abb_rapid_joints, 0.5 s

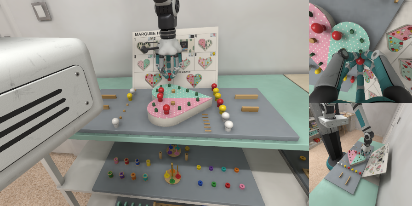R joints -3 54 84 0 42 15, 670 31 915, 0 0 -100, 98 -21 0, 18, tips 0 -17 145, 15 -5 146, 10 13 146, -10 14 146, -17 -5 146. Torso joints 799. Base. Camera 58 -228 1179, 75 42 -52, 45 -89 -8
MoveAbsJ [-2.8,54.0,83.9,0.3,41.9,14.6], vmax, fine, tool0;
g_MoveTo 17.7;
Set_thumb [0.0,-17.1,145.5];
Set_index [15.4,-5.2,145.5];
Set_middle [10.0,13.0,145.6];
Set_ring [-10.2,13.7,145.9];
Set_little [-16.6,-4.8,146.0];
Set_torso [798.9];
Set_base [0.0,0.0,0.0];

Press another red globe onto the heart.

MoveAbsJ [-3.1,58.7,81.7,-0.5,39.4,15.6], vmax, fine, tool0;
g_MoveTo 2.5;
Set_thumb [0.0,0.9,133.5];
Set_index [-9.6,3.9,127.5];
Set_middle [-9.3,-6.8,126.6];
Set_ring [7.7,-8.3,125.9];
Set_little [11.4,1.1,126.0];
